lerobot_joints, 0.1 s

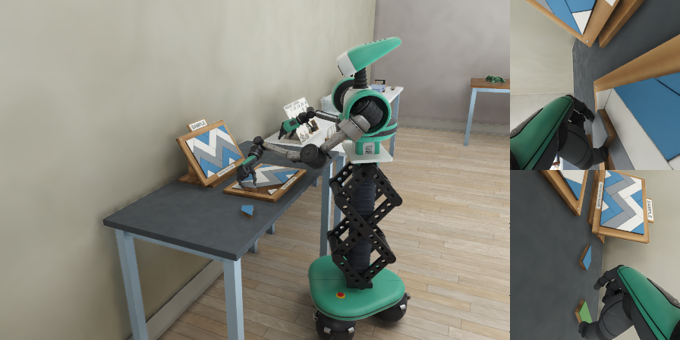R joints -36 31 36 137 35 -56 -40, 361 -443 114, 33 -56 -76, 86 50 0, 39, tips 15 9 124, 15 84 126, 7 43 74, -10 40 66, -21 39 59. L joints 48 1 -53 63 -17 -106 41, 547 130 44, -24 62 -75, -94 -35 1, 28, tips 15 -18 124, 15 -76 125, 6 -45 63, -10 -43 56, -22 -42 51. Torso joints 325. Base. Camera 402 1897 773, 6 -94 -35, -100 -5 -3
{"right_j1.pos": -35.6, "right_j2.pos": 31.0, "right_j3.pos": 35.6, "right_j4.pos": 136.6, "right_j5.pos": 34.7, "right_j6.pos": -56.3, "right_j7.pos": -40.4, "right_grip.pos": 41, "right_thumb_x.pos": 15.4, "right_thumb_y.pos": 9.3, "right_thumb_z.pos": 124.5, "right_index_x.pos": 15.2, "right_index_y.pos": 84.1, "right_index_z.pos": 125.7, "right_middle_x.pos": 6.6, "right_middle_y.pos": 43.1, "right_middle_z.pos": 74.1, "right_ring_x.pos": -9.9, "right_ring_y.pos": 40.3, "right_ring_z.pos": 66.3, "right_little_x.pos": -21.3, "right_little_y.pos": 38.7, "right_little_z.pos": 59.2, "left_j1.pos": 48.4, "left_j2.pos": 1.1, "left_j3.pos": -52.7, "left_j4.pos": 63.4, "left_j5.pos": -17.0, "left_j6.pos": -105.5, "left_j7.pos": 41.1, "left_grip.pos": 29, "left_thumb_x.pos": 14.5, "left_thumb_y.pos": -17.8, "left_thumb_z.pos": 124.5, "left_index_x.pos": 14.7, "left_index_y.pos": -76.3, "left_index_z.pos": 125.4, "left_middle_x.pos": 6.1, "left_middle_y.pos": -45.4, "left_middle_z.pos": 62.7, "left_ring_x.pos": -9.8, "left_ring_y.pos": -42.9, "left_ring_z.pos": 56.0, "left_little_x.pos": -21.9, "left_little_y.pos": -41.9, "left_little_z.pos": 50.8, "t1.pos": 325.1, "forward.pos": 0.0, "left.pos": 0.0, "turn_left.pos": 0.0}

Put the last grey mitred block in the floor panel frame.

{"right_j1.pos": -35.6, "right_j2.pos": 31.0, "right_j3.pos": 35.6, "right_j4.pos": 136.6, "right_j5.pos": 34.7, "right_j6.pos": -56.3, "right_j7.pos": -40.4, "right_grip.pos": 41, "right_thumb_x.pos": 15.4, "right_thumb_y.pos": 9.4, "right_thumb_z.pos": 124.5, "right_index_x.pos": 14.5, "right_index_y.pos": 84.2, "right_index_z.pos": 125.8, "right_middle_x.pos": 6.6, "right_middle_y.pos": 43.1, "right_middle_z.pos": 74.2, "right_ring_x.pos": -9.9, "right_ring_y.pos": 40.3, "right_ring_z.pos": 66.3, "right_little_x.pos": -21.0, "right_little_y.pos": 38.7, "right_little_z.pos": 59.3, "left_j1.pos": 47.0, "left_j2.pos": 2.7, "left_j3.pos": -51.6, "left_j4.pos": 67.1, "left_j5.pos": -16.6, "left_j6.pos": -105.1, "left_j7.pos": 42.1, "left_grip.pos": 14, "left_thumb_x.pos": 16.1, "left_thumb_y.pos": -36.8, "left_thumb_z.pos": 121.1, "left_index_x.pos": 16.9, "left_index_y.pos": -57.2, "left_index_z.pos": 121.8, "left_middle_x.pos": 6.1, "left_middle_y.pos": -45.0, "left_middle_z.pos": 63.0, "left_ring_x.pos": -10.1, "left_ring_y.pos": -42.4, "left_ring_z.pos": 55.8, "left_little_x.pos": -21.3, "left_little_y.pos": -41.4, "left_little_z.pos": 51.0, "t1.pos": 325.0, "forward.pos": 0.0, "left.pos": 0.0, "turn_left.pos": 0.0}
